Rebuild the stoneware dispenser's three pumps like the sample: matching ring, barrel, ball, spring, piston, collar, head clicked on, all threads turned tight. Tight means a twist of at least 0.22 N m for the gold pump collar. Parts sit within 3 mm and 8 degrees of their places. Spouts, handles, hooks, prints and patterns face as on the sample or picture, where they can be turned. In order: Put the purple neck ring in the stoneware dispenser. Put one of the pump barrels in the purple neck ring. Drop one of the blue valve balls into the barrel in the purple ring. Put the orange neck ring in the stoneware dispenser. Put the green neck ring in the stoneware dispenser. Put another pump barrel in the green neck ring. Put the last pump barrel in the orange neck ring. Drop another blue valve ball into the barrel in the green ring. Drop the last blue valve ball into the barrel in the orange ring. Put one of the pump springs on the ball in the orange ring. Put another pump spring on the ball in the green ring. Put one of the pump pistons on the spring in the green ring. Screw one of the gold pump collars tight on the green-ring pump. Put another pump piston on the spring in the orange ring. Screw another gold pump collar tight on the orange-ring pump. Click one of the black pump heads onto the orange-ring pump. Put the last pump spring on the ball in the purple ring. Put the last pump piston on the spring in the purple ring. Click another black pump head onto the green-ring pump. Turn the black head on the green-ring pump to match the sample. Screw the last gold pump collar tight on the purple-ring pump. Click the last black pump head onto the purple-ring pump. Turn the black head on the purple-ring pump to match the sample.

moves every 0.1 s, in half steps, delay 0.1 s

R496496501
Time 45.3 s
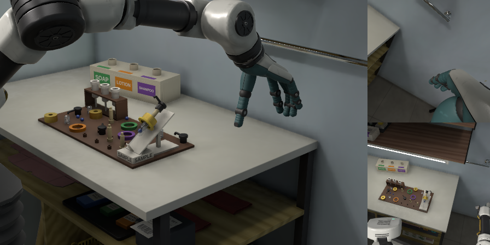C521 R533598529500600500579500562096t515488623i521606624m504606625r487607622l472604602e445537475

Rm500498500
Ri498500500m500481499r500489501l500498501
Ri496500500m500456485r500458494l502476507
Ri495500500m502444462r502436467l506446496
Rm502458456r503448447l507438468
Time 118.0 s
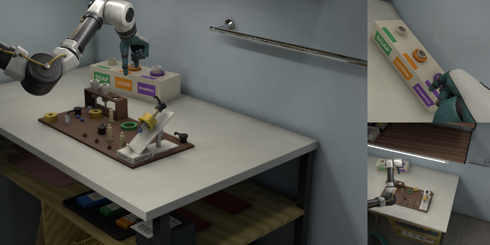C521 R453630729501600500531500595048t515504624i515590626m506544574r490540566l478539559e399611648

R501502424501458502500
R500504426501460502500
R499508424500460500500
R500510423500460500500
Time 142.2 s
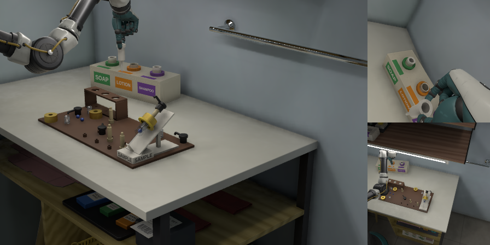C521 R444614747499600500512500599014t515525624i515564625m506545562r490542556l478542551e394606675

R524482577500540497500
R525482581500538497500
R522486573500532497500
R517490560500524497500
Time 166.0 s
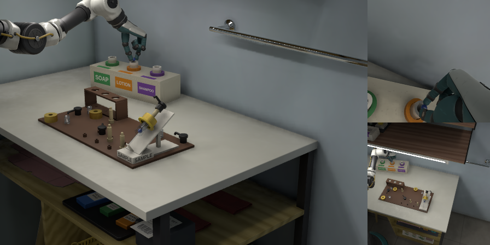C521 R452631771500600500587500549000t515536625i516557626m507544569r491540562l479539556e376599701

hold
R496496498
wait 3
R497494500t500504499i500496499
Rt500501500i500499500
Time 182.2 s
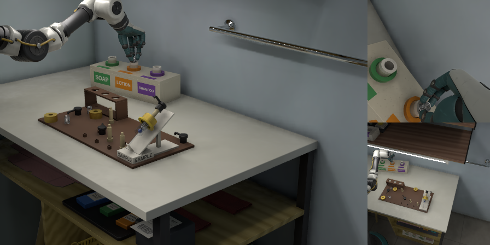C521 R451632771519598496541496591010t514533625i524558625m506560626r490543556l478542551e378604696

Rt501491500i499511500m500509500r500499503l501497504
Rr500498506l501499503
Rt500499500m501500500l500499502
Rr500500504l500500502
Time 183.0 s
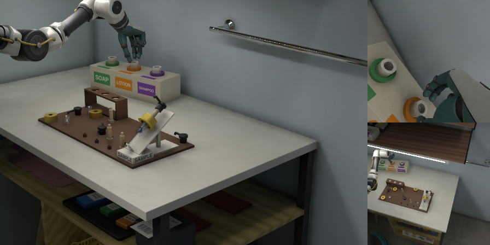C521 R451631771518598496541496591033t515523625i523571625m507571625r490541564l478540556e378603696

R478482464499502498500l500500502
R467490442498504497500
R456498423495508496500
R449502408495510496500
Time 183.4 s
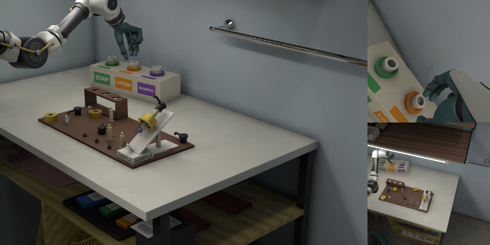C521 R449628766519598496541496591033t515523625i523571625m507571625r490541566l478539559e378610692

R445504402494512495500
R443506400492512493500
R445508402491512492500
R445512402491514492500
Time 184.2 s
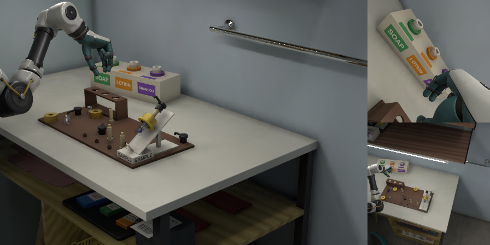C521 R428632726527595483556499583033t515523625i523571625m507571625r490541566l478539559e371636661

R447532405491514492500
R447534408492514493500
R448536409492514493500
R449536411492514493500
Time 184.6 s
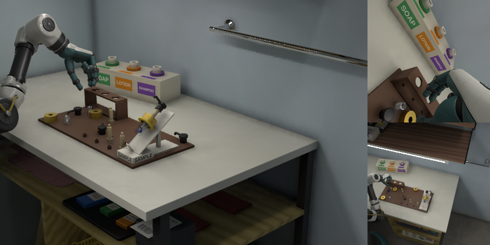C521 R419638710530592476563499578033t515523625i523571625m507571625r490541566l478539559e365643643

R451536414492512493500
R459532428495508496500
R468528447496504498500
R483524470
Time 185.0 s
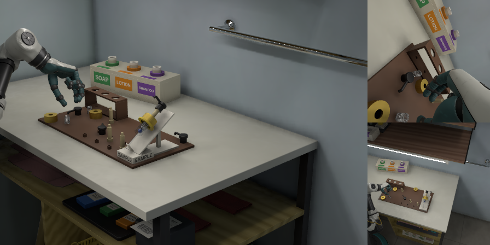C521 R409646691532590469569500572033t515523625i523571625m507571625r490541566l478539559e355645625

R492520489
R497512500
hold
hold
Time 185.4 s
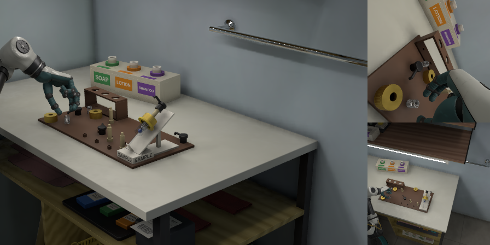C521 R407650686533589469570500572033t515523625i523571625m507571625r490541566l478539559e352644618

hold
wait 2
R498498504
R499498506
hold
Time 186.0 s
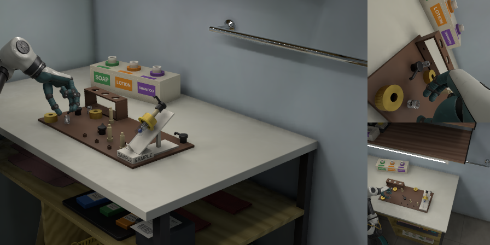C521 R407651687532589468570500572033t515523625i523571625m507571625r490541566l478539559e352645619

hold
hold
R496502501t500506500i500495500m500495500
R496508501
R497518502t500506500i500495500m500494500
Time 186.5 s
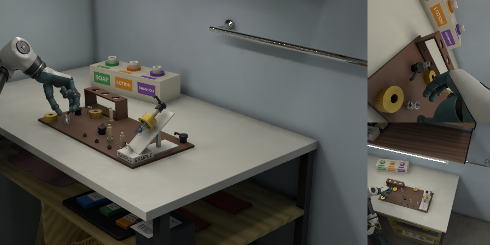C521 R407651687532589468570500572028t515525625i523569625m507568626r490541566l478539559e351645620

R497522502t500505500i500495500m500494500
R497520502t500505500i500495500m500494500
R497514502t500505500i500495500m500494500
Rt500505500i500495500m500494500
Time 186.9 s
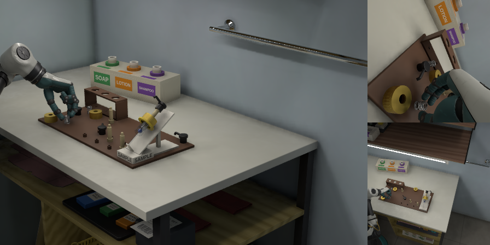C521 R406656687532589468570500572015t515532625i523563625m507561626r490541566l478539559e348646619

Rt500505500i500495500m500494500
Rt500502499i500499500m500499499
Rt500507498i500499499m499498498r500500499
Rt501511496i499497498m499496497r500500497l501500498
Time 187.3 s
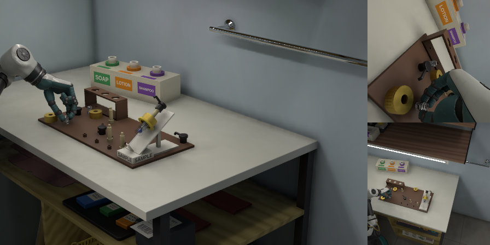C521 R406656687532589468570500572011t515533625i524560626m507558626r490541566l478539559e347646619

R498496501t501513496i499495498m499494497
R498486501t501511496r500500497l501501497
R498470504i499494499r500500497
R502448516i499494498m500494498l501500498
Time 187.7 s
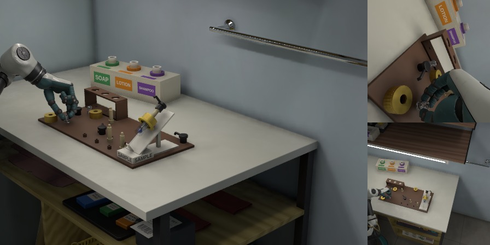C521 R406655687532589468570500572008t515536624i524560625m506558625r490541563l479540556e348646619

R507432532t501510497r500500497l500500498
R513430565
R519440590r500501497l500500498
R522448608
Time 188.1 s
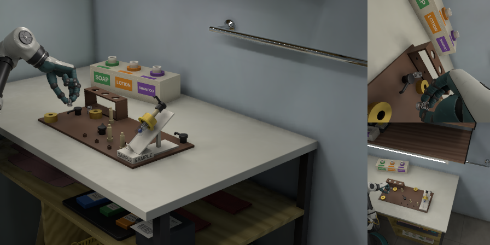C521 R408644693533589469570500572008t515535624i524560625m506557625r490541560l479540554e351647633

R524452609m500495498r500501497l500501498
R522452608
R524452607
R525454608r500501499l500501499
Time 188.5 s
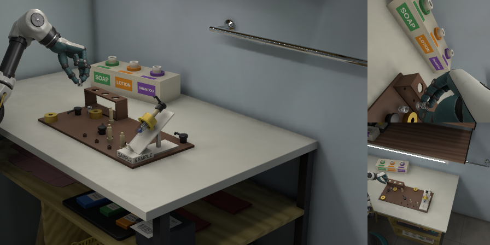C521 R414634717532589468570501572008t515535624i524560625m506557625r490542557l478541552e350644665

R525458608
R524464609
R523468612
R526472613
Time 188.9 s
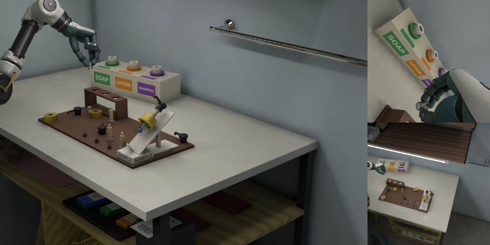C521 R418627736532589468570501572008t515535624i524560625m506557625r490542556l478542551e352633686

R526476613
R527478614
R526482613
R522484601
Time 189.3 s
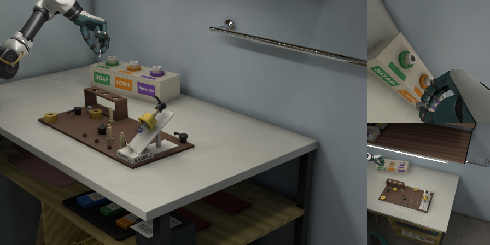C521 R425622762532589467570501572008t515535624i524560625m506557625r490542556l478542551e354618701

R521488592
R517488580
R515492564
R511494552
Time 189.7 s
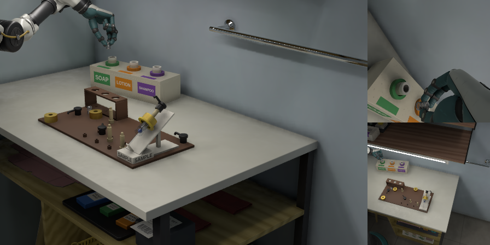C521 R429620780532589467570501572008t515535624i524560625m506557625r490542556l478542551e357600712

R509502538
R504510522
R499516508
R497510500
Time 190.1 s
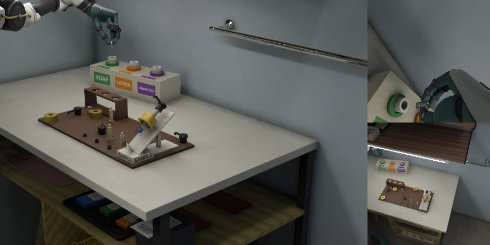C521 R431621787532589468570501572008t515535624i524560625m506557625r490542556l478542551e359585716

hold
hold
hold
hold
R496496495
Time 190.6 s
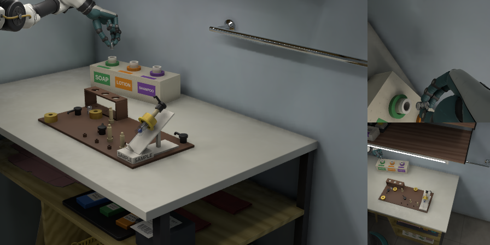C521 R431623787532589468570500572008t515535624i524560625m506557625r490542556l478542551e359585716

R498494494
hold
R496494495
hold
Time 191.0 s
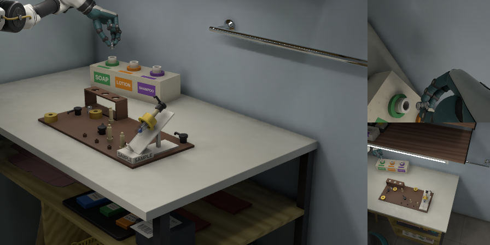C521 R431623787532589468570500572008t515535624i524560625m506557625r490542556l478542551e359586716

hold
R498502497502500503500
R499510496506500511500
R502518493510500517500
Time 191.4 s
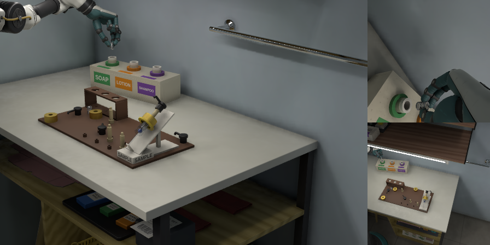C521 R431623787531590469570501572008t515535624i524560625m506557625r490542556l478542551e359586716

R501522492514500522500
R500524493510500517500
R498522494
R496516498
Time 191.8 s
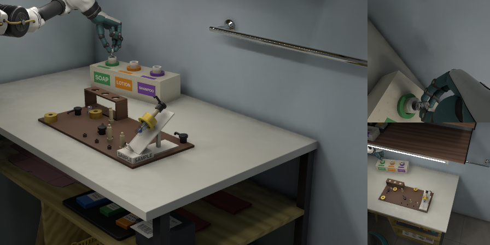C521 R431629786520595475569504572008t515535624i524560625m506557625r490542556l478542551e361589714

R496512498
R496506498
hold
hold
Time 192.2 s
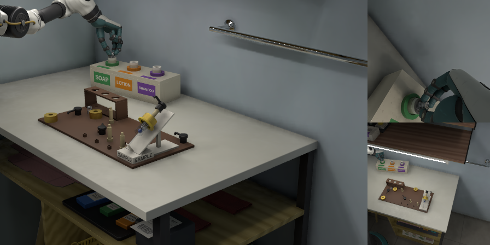C521 R431631786519595475569504572008t515535624i524560625m506557625r490542556l478542551e362589714

hold
Rt500508498i499496499m500496498
Rt500503499i500499499m500499499
Rt500499500i500501500m500501500
Rt500497500i500503500m500503500
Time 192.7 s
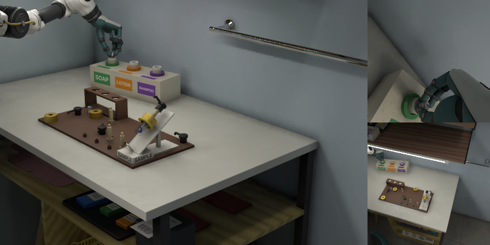C521 R431632786519595476569504572010t515534624i524560625m506558625r490542556l478542551e362590713

Rt500495500i500505500m500505500
Rt500491500i500509500m500511500r500500503l501498502
Rt500493500i500506500m500509500r500499504l500499503
Rt500496500m500505500r500500505l501498506
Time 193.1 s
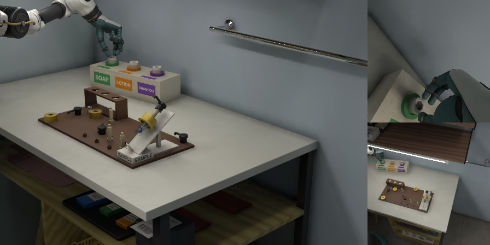C521 R431632786519595476569504572024t515527624i524567625m506566625r490542557l478541552e362590713

Rr500499504l500499503
Rr499500504l501498503
R496494498l500499503
R496486498r500500502
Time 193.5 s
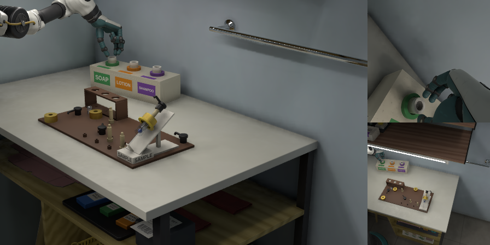C521 R431632786519595476569504572028t515525624i524569625m506568625r490541562l478539556e362590713

R496476495r500500502
R498472484501502502500
R499476468r500499501
R501484447504508502500r500499501l501500501
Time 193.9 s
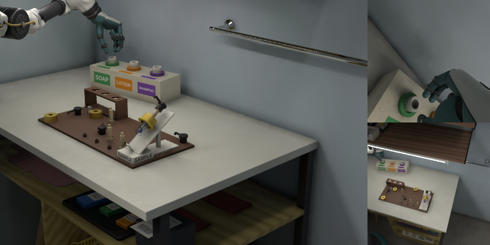C521 R431628785519595476570505571028t515525624i524569625m506568625r490541565l478539559e362590713

R502490432510514503500
R502496419514522505500
R502496412515528507500
R502494409516532508500
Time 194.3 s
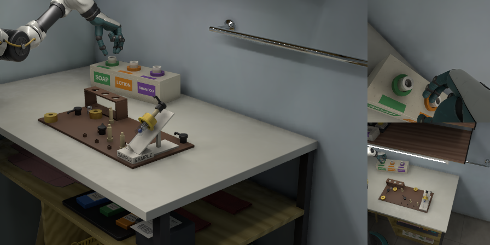C521 R432627771514597481577501564028t515525624i524569625m506568625r490540566l479539560e362606706

R502494412517532510500
R503494410517532510500
R503496410519532509500
R503496413516528508500
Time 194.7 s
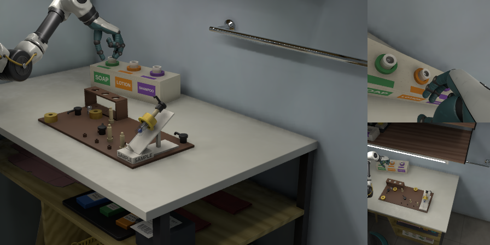C521 R432627756506599489588500548028t515525624i524569625m506568625r490540566l479539560e365618695

R502496419512524506500
R501496437508518504500
R499496458505512504500
R497496480
